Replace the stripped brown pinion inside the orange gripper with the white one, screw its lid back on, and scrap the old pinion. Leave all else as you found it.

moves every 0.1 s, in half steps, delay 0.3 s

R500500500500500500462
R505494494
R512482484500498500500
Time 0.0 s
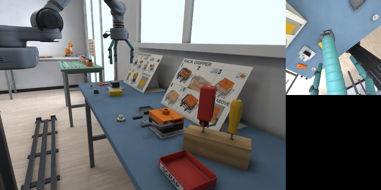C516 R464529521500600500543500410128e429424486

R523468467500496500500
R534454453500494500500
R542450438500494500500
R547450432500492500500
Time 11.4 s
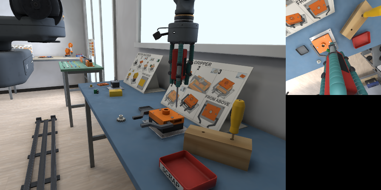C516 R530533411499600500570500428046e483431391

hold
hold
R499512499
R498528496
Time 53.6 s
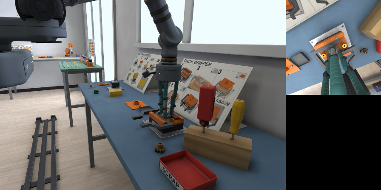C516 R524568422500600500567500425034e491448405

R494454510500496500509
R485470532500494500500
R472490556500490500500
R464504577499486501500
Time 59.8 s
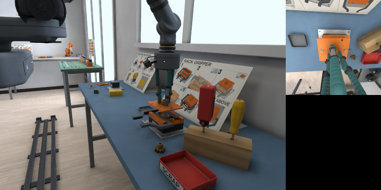C516 R523558423500600500594500465029e488442403

hold
hold
hold
R501500501
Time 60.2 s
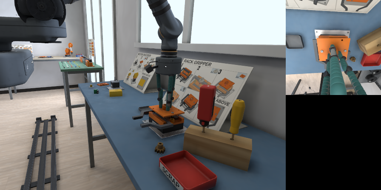C516 R523561422500600500594500465029e488444403

R503502500
R501504499
R500506500
R500510500
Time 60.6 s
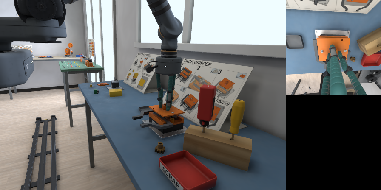C516 R524561422500600500594500465029e488444403

R500512500
R500510500
R500510500
R500510500
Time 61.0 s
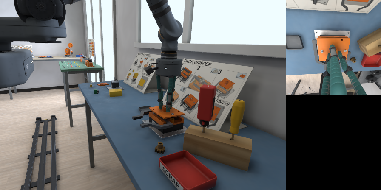C516 R524563422500600500594500465029e489445404

R500510500
R499510501
R499510501
hold
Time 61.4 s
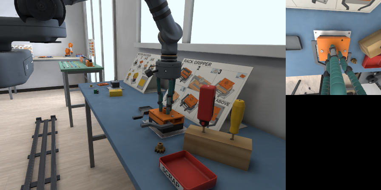C516 R524566422500600500594500465029e490447404

R500500500
hold
hold
hold
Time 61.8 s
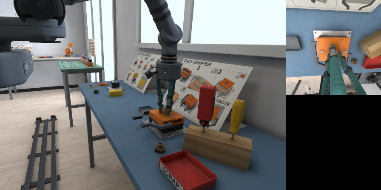C516 R524566422500600500594500465029e490447404

hold
hold
R500500503500500500513
hold
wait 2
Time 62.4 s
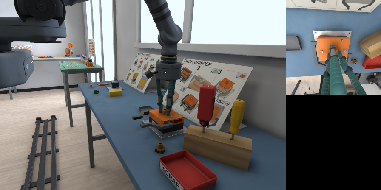C516 R524566422500600500594500465029e490447404

hold
hold
hold
hold
R499484499
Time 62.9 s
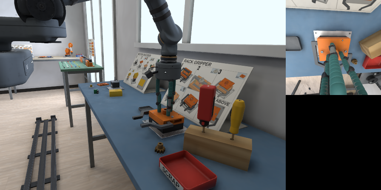C516 R524566422500600500594500465043e490447404

R500466497
R502446494
R506430490500500500540
R515422474499500501540
R522420460499500501540
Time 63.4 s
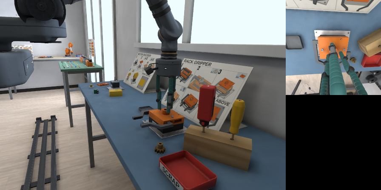C516 R524559422501600500594500465043e488443403

R527418454499498501540
R530418451
R530420451
R529422449
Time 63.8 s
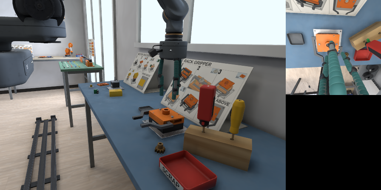C516 R528542415501600500594500466067e484433395

R535434440500498500500
R541448429
R546466421499498501500
R549482418
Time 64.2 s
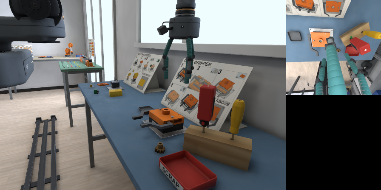C516 R535525403501600500594499467090e483429386

R546492423500498500500
R538498432
R525508453
R514518475
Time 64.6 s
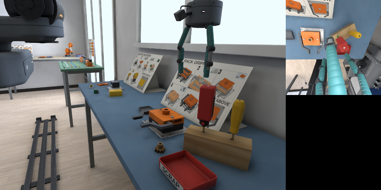C516 R543520388500600500595500468090e486431379

R508514491
hold
hold
hold
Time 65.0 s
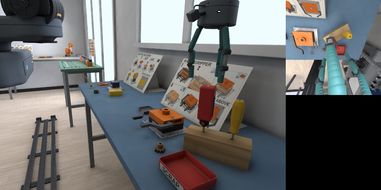C516 R548522380500600500595500469090e491436372

R493514505500498500500
R489530509
R489546506
R493562502
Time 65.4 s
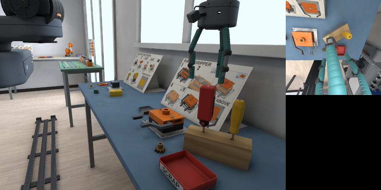C516 R548523380500600500595500469090e491436373

R496580502
R496588502
R496582502
R497570500
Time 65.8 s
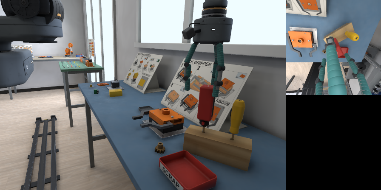C516 R546537381500600500595500469090e493439374

R497556500
R500542500
R500534500
R500526500
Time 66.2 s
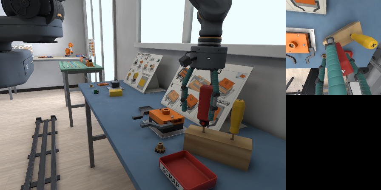C516 R545553381500600500595500469090e497446374

R500514500
hold
hold
R500500500500500500463
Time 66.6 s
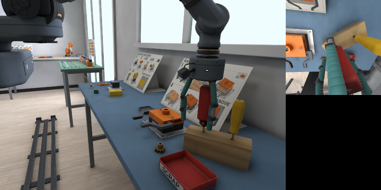C516 R545558381500600500595500469090e499449374

hold
hold
hold
hold
hold
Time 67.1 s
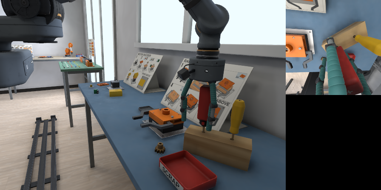C516 R545559381500600500595500469079e499449374

hold
hold
hold
hold
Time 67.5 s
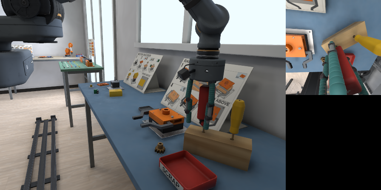C516 R545558381500600500595500469053e499449374

hold
R504500498500500500505
R510500495
R512500492
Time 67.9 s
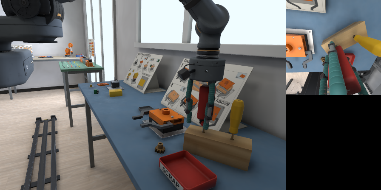C516 R545558381500600500595500469053e499449374

R512502489500500500476
R509500492
R505500497
R503500500
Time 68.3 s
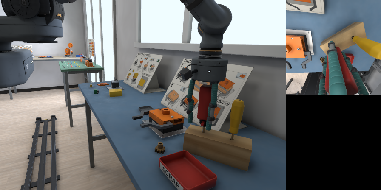C516 R548559379500600500595500469058e500451373

hold
hold
hold
hold
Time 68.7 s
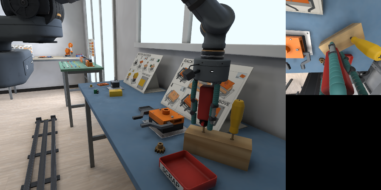C516 R548559379500600500595500469049e500452373

R500498500
R500484500
R500464500
R500436500
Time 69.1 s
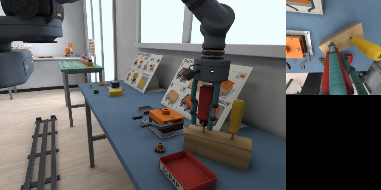C516 R548559379500600500595500469048e500451373

R500420500
R500414500
R501418499
R500438500
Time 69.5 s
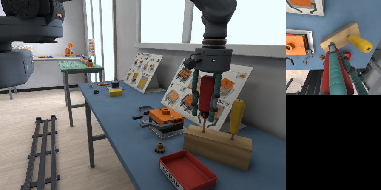C516 R548547379500600500595500469048e497445373

R500458500
R500478500
hold
hold
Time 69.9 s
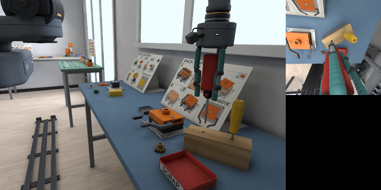C516 R548533379500600500595500469048e493439372

hold
hold
R490498515501500501500
R478496534
R465494557503500500500
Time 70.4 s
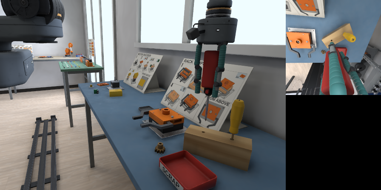C516 R548532379500600500595500469048e493439372

R454494574
R447494581501500501500
R444494587
R447498584
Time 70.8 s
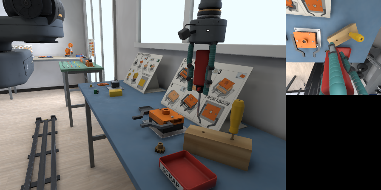C516 R542532390500600502595501469048e489434378

R452502572
R468510549
R483518525
R492514509
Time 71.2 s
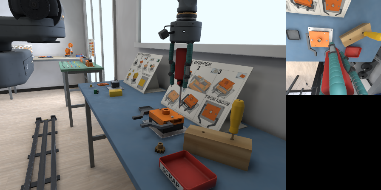C516 R530532408499600502595501469048e482429389

hold
R500496500
hold
hold
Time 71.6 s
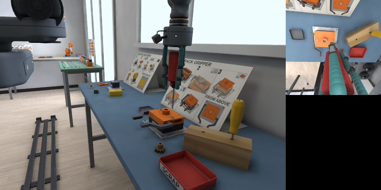C516 R528535411499600502595502469048e482430391

hold
R501512499
R501526499
R501530499
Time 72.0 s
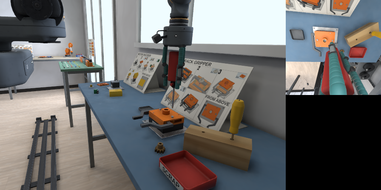C516 R528535411499600502595502469048e482430391

R501526499
R499514499
hold
hold
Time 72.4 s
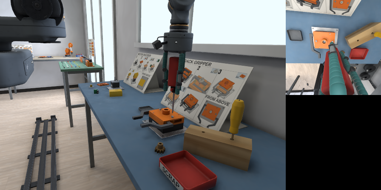C516 R528541411499600502595502469048e485433392

hold
R500500500
R499508501
R497514500
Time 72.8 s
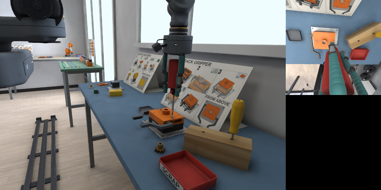C516 R528542411499600502595501469048e485433392

R497516500
R499516501
hold
R500514500
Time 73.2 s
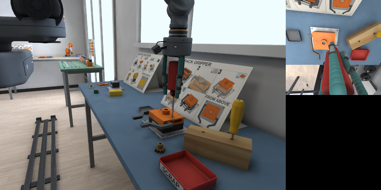C516 R528543411500600502595501469048e485434392

hold
hold
R499514501500500500500
hold
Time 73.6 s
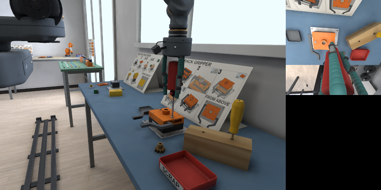C516 R528543411500600502595501469048e485434392

hold
hold
hold
hold
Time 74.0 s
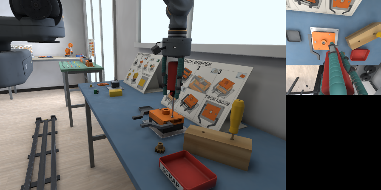C516 R528544411500600502595500469048e485434392

hold
hold
R500512500
hold
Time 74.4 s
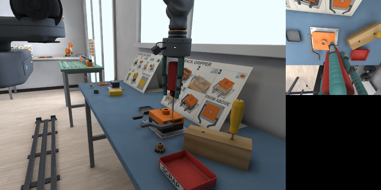C516 R528544411500600502595500469048e485434393

R500514500
hold
R499512501
hold
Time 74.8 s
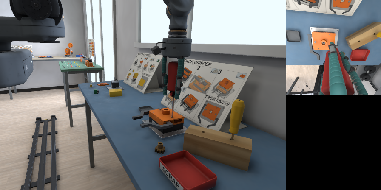C516 R528544411500600502595500469048e485434392

R499512501
hold
R500514500
hold
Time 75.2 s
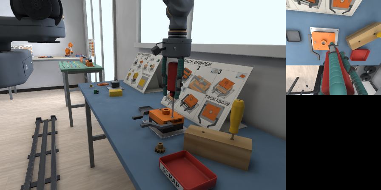C516 R528544411500600502595500469048e485434393

hold
hold
hold
R499512501
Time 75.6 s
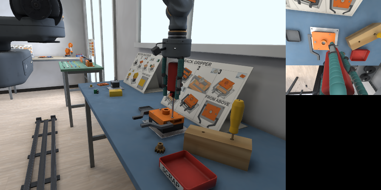C516 R528544411500600502595500470048e486434393

hold
hold
hold
R500514500
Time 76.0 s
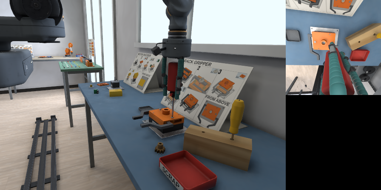C516 R528544411500600501596500471048e485434393

hold
hold
R500512500
hold
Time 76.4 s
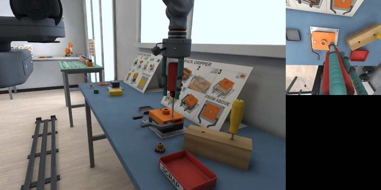C516 R528544411500600501596500471048e486434393

hold
R499514501
hold
R499512501
hold
hold
R499514501
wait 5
R501504501500496500500
R500504500500494500500
R500492500500496500500
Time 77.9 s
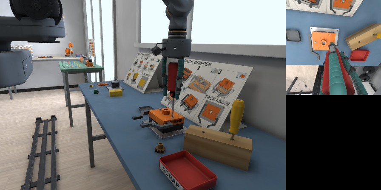C516 R528544411501600502596500470048e485434393

R499476501
R495456509
R489450522
R476460548500502500500
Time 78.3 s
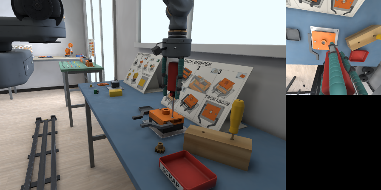C516 R528543411501600501596500473048e485434392

R466472569499504501500
R465482576499506501500
R469490569500506500500
R477504547
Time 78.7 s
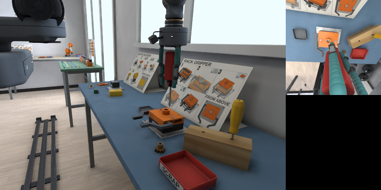C516 R523534421500600502596500472048e479429397

R487514523
R495512509
hold
hold
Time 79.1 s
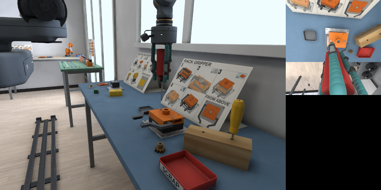C516 R518534432501600501595500469048e476429404

hold
hold
R499512499
R499524499
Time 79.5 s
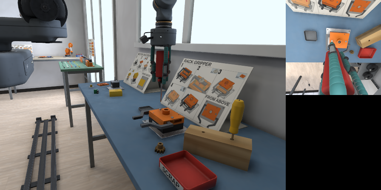C516 R518535432500600501595500469048e476429404

R500528500
R500524500
R499512499
R499502499
